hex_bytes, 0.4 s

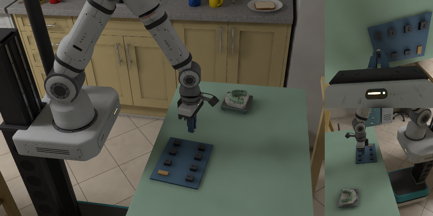R 40 871 1041, 0 100 0, -46 0 -89, 9. Base. Camera 968, -5 60 80, 100 8 0

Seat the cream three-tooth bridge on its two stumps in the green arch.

9132B480C8037FB95DFFF800800800
